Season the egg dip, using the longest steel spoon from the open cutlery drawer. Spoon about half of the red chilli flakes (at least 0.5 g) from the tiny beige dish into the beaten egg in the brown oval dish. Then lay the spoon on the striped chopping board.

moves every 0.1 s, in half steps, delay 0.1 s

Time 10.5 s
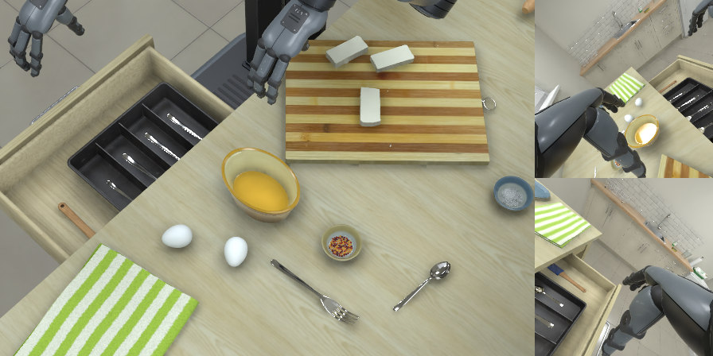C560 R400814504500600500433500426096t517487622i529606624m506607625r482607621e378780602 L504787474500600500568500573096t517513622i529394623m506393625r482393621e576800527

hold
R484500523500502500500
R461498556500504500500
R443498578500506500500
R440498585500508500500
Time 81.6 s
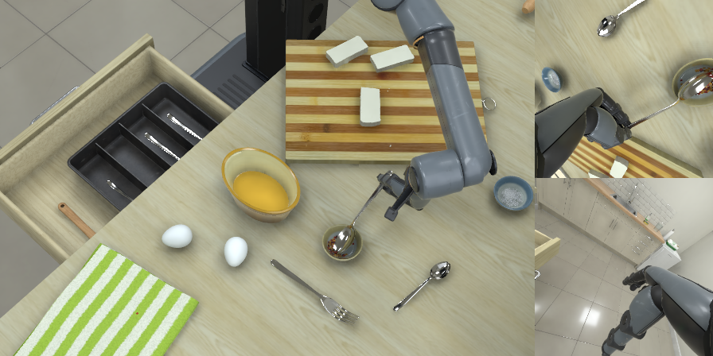C560 R349813575500600500419500442096t517487622i529606623m506607625r482607621e375769679 L553847451445554564436423510000t516461623i524449624m506447623r486457556e557780510

hold
hold
hold
hold
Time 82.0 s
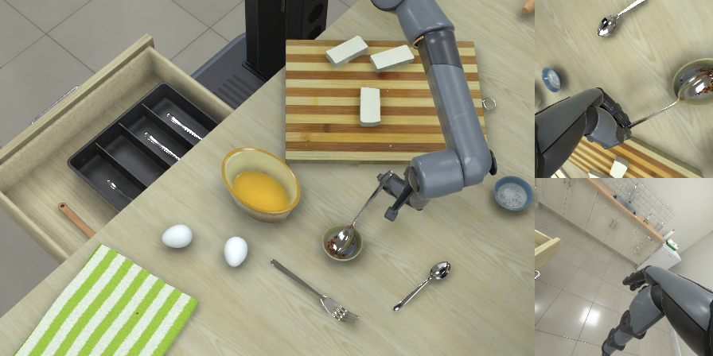C560 R349813575500600500419500442096t517487622i529606623m506607625r482607621e375769679 L553847451445554564436423510000t516461623i524449624m506447623r486457556e557780510

hold
hold
hold
hold
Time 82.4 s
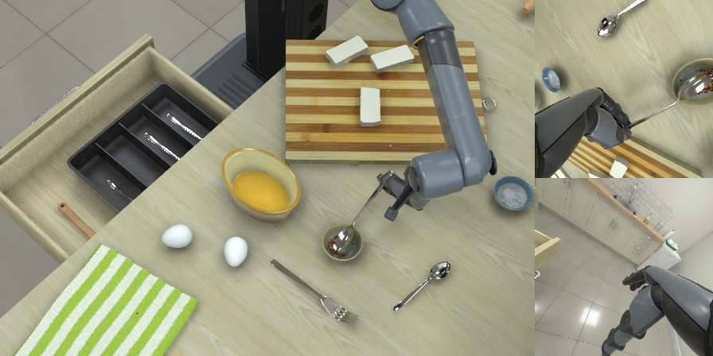C560 R349813575500600500419500442096t517487622i529606623m506607625r482607621e375769679 L553847451445554564436423510000t516461623i524449624m506447623r486457556e557780510

hold
hold
hold
hold
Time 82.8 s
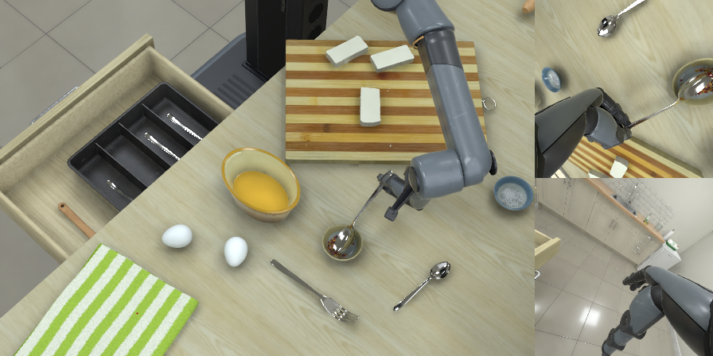C560 R349813575500600500419500442096t517487622i529606623m506607625r482607621e375769679 L553847451445554564436423510000t516461623i524449624m506447623r486457556e557780510

hold
hold
hold
hold
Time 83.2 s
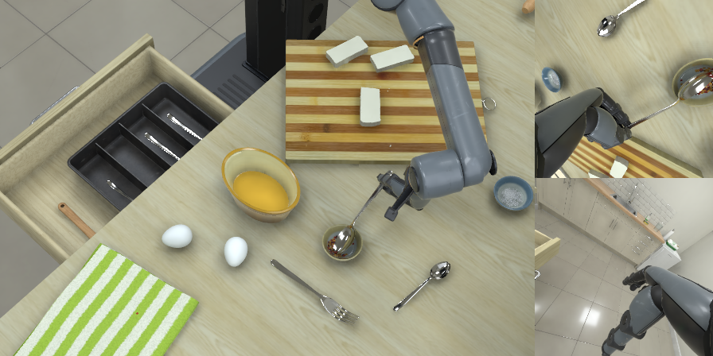C560 R349813575500600500419500442096t517487622i529606623m506607625r482607621e375769679 L553847451445554564436423510000t516461623i524449624m506447623r486457556e557780510

hold
hold
L487484500503502487500
L477470500504502473500
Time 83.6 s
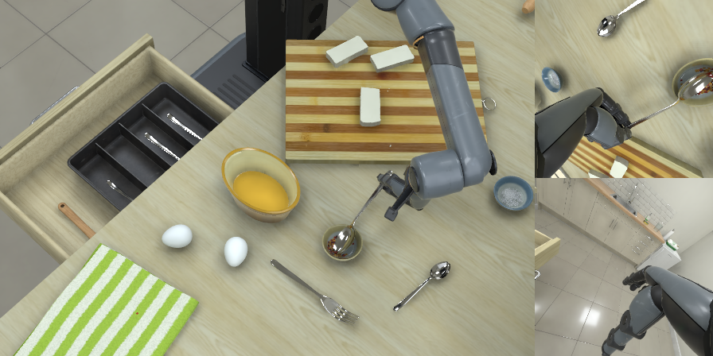C560 R349813575500600500419500442096t517487622i529606623m506607625r482607621e375769679 L553847451446555564435424510000t516461623i524449624m506447623r486457556e556779510

L469466504504494473500
L465472508505486478500
L464478510507480485500
L463482509507474491500
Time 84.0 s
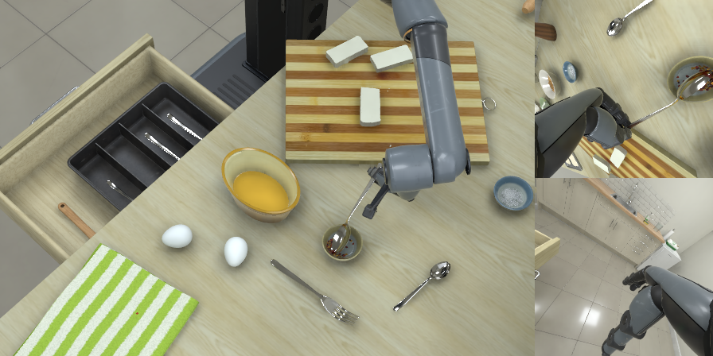C560 R349813576500600500419500442096t517487622i529606623m506607625r482607621e375769679 L546841452453562563422438503000t516461623i524449624m506448623r486457556e555775510

L461484510508470493500t505477490i499514493e494486498
L461486510508470493500e494488498
L463486504508470496500e495502496
L468488502510468500500e497508498
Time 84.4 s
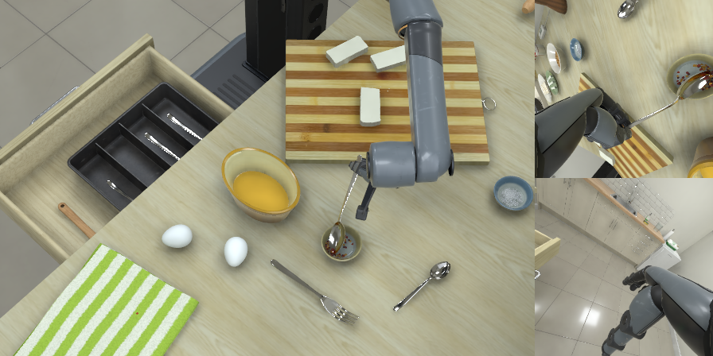C560 R349813575500600500419500442096t517487622i529606623m506607625r482607621e375770679 L538838454443562555420443482000t517461623i524448624m506447623r486457556e555773510

L473492499509468505500
L474494497507468508500
L474494497505468509500
L476494498505468509500
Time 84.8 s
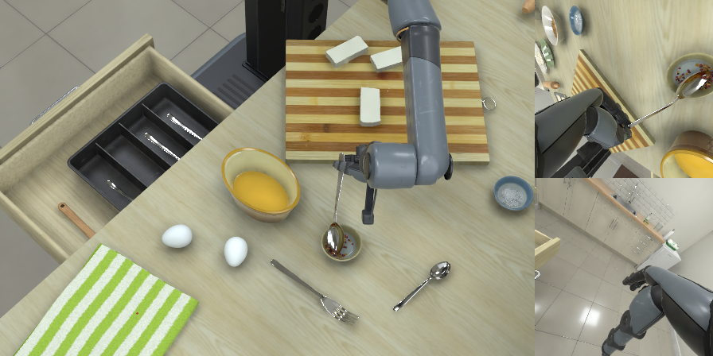C560 R349813575500600500419500442096t517487622i529606623m506607625r482607621e375769679 L531836453429557543429442459000t517461623i524448624m506448623r486457556e555774510

L477494497505468509500
L478494495504466508500
L477496494504466508500
L475496496503468510500
